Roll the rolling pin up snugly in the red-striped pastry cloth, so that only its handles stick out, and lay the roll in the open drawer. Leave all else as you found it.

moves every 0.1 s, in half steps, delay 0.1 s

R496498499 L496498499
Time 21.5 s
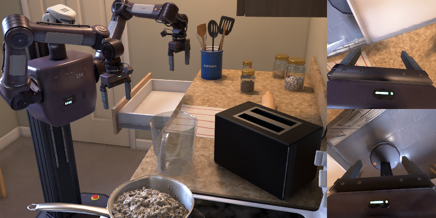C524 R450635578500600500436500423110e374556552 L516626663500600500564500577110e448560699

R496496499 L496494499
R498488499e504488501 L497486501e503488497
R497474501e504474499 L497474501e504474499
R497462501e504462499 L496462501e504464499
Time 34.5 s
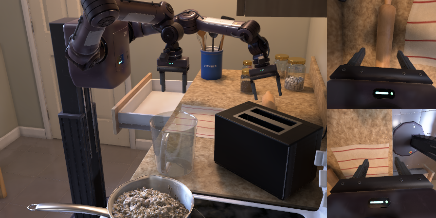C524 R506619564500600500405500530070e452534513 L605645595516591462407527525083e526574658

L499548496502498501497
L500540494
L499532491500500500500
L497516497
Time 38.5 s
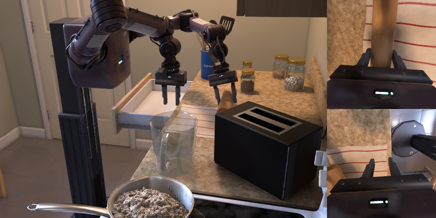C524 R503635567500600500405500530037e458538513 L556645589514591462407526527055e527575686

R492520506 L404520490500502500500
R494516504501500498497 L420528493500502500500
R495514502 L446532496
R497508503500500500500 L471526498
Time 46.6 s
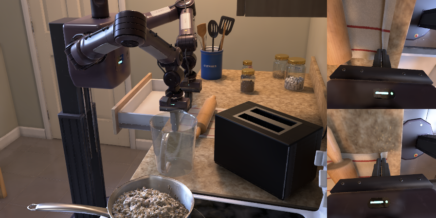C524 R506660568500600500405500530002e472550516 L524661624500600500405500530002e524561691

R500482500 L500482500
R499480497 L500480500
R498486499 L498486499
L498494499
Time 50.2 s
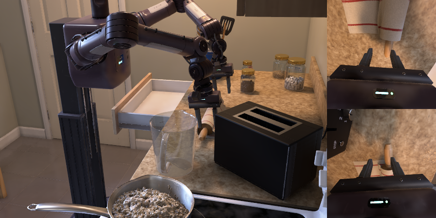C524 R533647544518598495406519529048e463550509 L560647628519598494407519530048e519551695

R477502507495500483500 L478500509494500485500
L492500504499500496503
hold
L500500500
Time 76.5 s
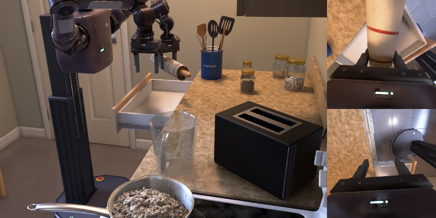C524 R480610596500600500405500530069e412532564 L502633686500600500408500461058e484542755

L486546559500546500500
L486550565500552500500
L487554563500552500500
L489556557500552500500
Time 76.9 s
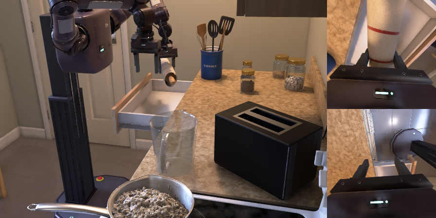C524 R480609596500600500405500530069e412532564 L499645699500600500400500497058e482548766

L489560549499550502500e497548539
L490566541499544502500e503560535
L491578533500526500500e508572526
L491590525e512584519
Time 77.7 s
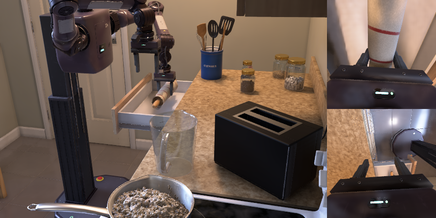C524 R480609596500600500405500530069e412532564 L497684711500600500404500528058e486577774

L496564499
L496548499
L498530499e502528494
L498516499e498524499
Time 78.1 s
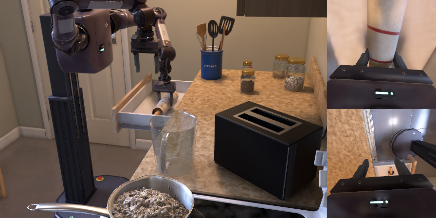C524 R480610596500600500405500530069e412532564 L497696711500600500404500528058e488584771

L497504501
hold
hold
hold
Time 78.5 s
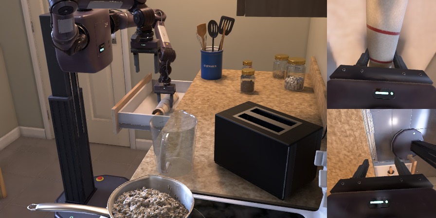C524 R480610596500600500405500530069e412532564 L497697711500600500404500528058e487585771

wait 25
L498496499
hold
L500496500
hold
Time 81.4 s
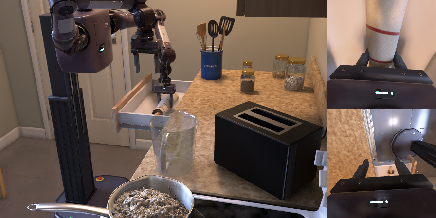C524 R480610596500600500405500530069e412532564 L497696711500600500404500528058e487585771

L500500500500500500532
hold
hold
hold
L498498499
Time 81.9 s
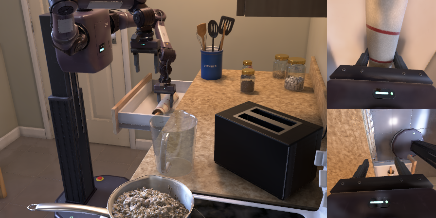C524 R480609596500600500405500530069e412532564 L497697711500600500404500528073e487585771

hold
hold
L497486501
L497466501500500500505
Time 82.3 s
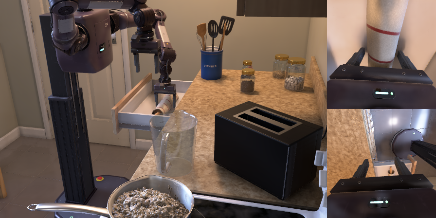C524 R480610596500600500405500530069e412532564 L497696711500600500404500528090e487584772

L498448499
L498438499500500500506
L502428501
L503416499
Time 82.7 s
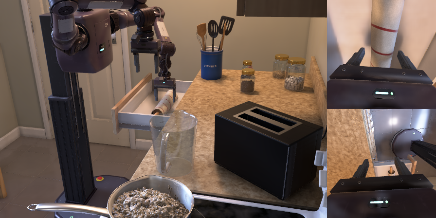C524 R480610596500600500405500530069e412532564 L497684711500600500404500528096e484579775

L505408498
L505404498500500500503e489458507
L504404499e489444502
L504404499e489432496
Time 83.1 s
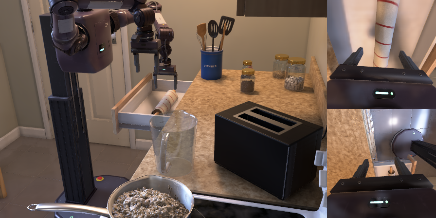C524 R480610596500600500405500530069e412532564 L498664710500600499404500528099e481570778

L503416499502500501500e492438493
L501434498e492450493
L500462500e494468494
hold
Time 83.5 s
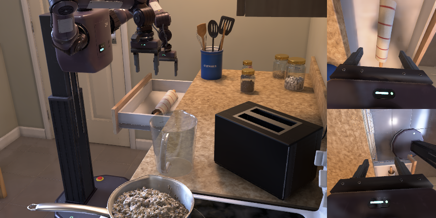C524 R480610596500600500405500530069e412532564 L499648710500600500404500528099e478559778

L500498500
hold
hold
hold
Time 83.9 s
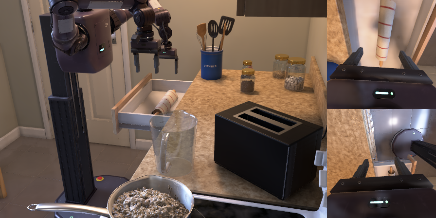C524 R480610596500600500405500530069e412532564 L499647710500600500404500528099e478558778

hold
L497498497
hold
hold
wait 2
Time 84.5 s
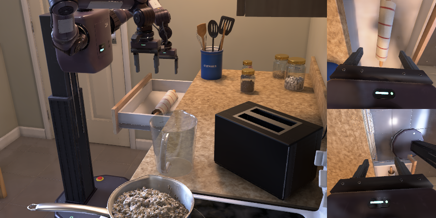C524 R480610596500600500405500530069e412532564 L499647709500600500404500528099e479558777

hold
hold
hold
hold
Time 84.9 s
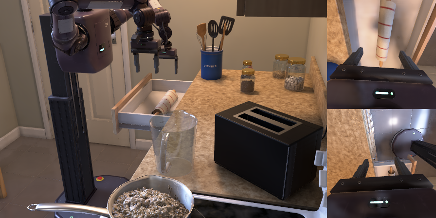C524 R480610596500600500405500530069e412532564 L499647709500600500404500528099e479558777

hold
hold
hold
hold
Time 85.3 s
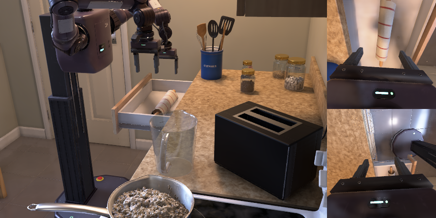C524 R480610596500600500405500530069e412532564 L499647709500600500404500528099e479558777

done
